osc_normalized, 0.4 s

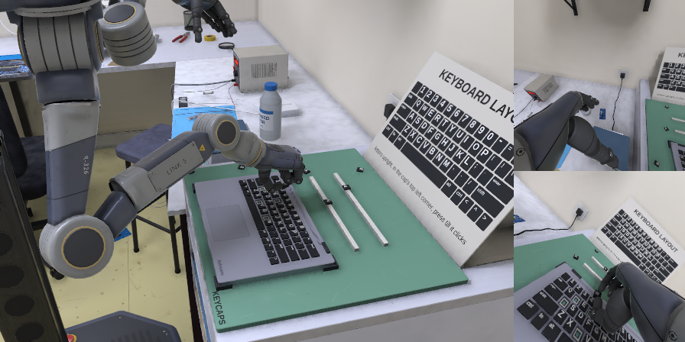R 459 -231 46, 23 -1 -97, 97 2 23, 4, tips 18 33 107, 18 59 108, 7 44 65, -10 41 58, -21 41 52. L 451 137 283, 16 -48 -86, -91 -41 6, 96, tips 15 12 123, 21 -106 124, 4 -106 125, -13 -107 122, -28 -104 102. Base. Camera 46 -962 607, 36 77 -53, 90 -43 0

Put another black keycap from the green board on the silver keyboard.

[-0.074, 0.140, -0.053, 0.061, 0.252, -0.299, 1.00, 0.000, 0.000, 0.000, 0.000, 0.000, 0.000, 0.000, 0.000, 0.000, 0.000, 0.000, 0.000, 0.000, 0.000, 0.000, 0.000, 0.000, 0.000, 0.000, 0.000, 0.000, -1.00, 0.000, 0.000, 0.000, 0.000, 0.000, 0.000, 0.000, 0.000, 0.000, 0.000, 0.000, 0.000, 0.000, 0.000, 0.000, 0.000, 0.000, 0.000]
